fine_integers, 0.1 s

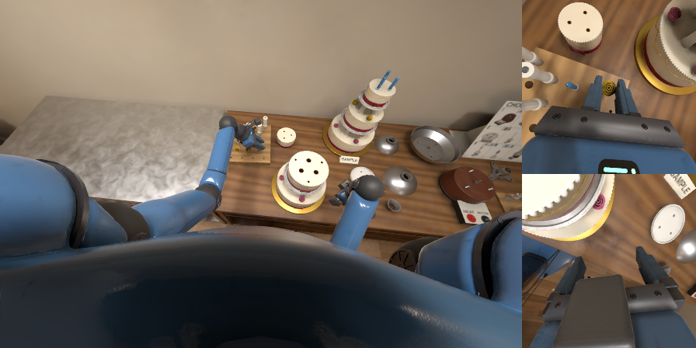R 356 -302 166, 24 -8 -97, 65 -73 22, 94. L 600 59 116, 16 -60 -78, -97 -25 -1, 26. Base. Camera 91 7 854, 42 5 -90, 11 -99 0
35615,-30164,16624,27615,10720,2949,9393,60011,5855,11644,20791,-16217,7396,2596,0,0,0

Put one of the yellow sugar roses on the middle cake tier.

35600,-30183,16625,27615,10720,2957,9393,57597,3542,15745,20727,-16199,7372,2055,-8,-19,-1
